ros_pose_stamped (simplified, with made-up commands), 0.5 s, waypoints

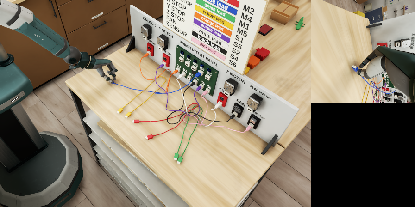R 322 506 26, 54 9 -84, -18 98 0, 0, tips 15 36 124, 16 57 126, 7 43 74. Base. Camera 1142 22 1009, -45 42 -78, 69 72 -1
pose: {position: {x: 0.3217, y: 0.5060, z: 0.0257}, orientation: {x: -0.085, y: 0.955, z: 0.023, w: 0.283}}
gripper: {position: 0.0000}
thumb: {thumb_x: 0.0146, thumb_y: 0.0357, thumb_z: 0.1243}
index: {index_x: 0.0159, index_y: 0.0574, index_z: 0.1256}
middle: {middle_x: 0.0065, middle_y: 0.0433, middle_z: 0.0742}
base: {forward: 0.0000, left: 0.0000, turn_left: 0.000}

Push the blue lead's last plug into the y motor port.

pose: {position: {x: 0.3219, y: 0.5003, z: 0.0217}, orientation: {x: -0.086, y: 0.956, z: 0.023, w: 0.281}}
gripper: {position: 0.0007}
thumb: {thumb_x: 0.0187, thumb_y: 0.0354, thumb_z: 0.1244}
index: {index_x: 0.0158, index_y: 0.0576, index_z: 0.1257}
middle: {middle_x: 0.0065, middle_y: 0.0433, middle_z: 0.0744}
base: {forward: 0.0003, left: 0.0000, turn_left: 0.000}
